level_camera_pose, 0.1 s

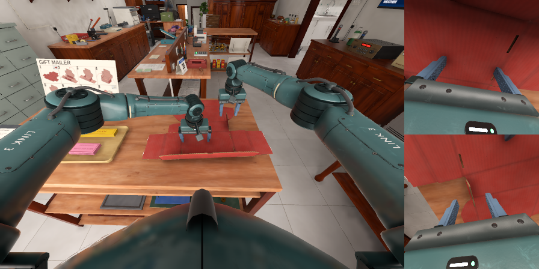R 128 395 536, 0 100 7, -100 0 -4, 62. L -31 468 430, 0 99 15, -100 0 -2, 110. Base. Head 0 46. Camera 484, 0 71 70, 100 0 0
R532599384500600507400500496062 L492617357500599515400500498110 B500500500 E500500

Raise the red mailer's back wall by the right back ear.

R532603386500600509400500496062 L492621357500599514400500499110
